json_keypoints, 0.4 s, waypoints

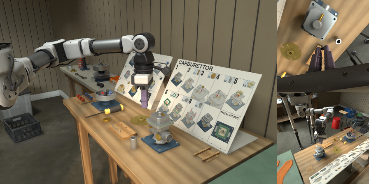R 697 39 159, 0 1 -100, -64 -77 -1, 8. Base. Camera 341 -644 462, 41 85 -32, 90 -44 -3
{"arm": {"points": [696.6, 38.4, 278.6, 705.8, 50.0, 158.7, 688.1, 28.5, 158.5]}, "base": [0.0, 0.0, 0.000]}

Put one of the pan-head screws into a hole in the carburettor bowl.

{"arm": {"points": [701.1, 34.0, 250.6, 707.7, 42.6, 130.7, 695.1, 27.0, 130.5]}, "base": [-0.2, 0.3, 0.000]}
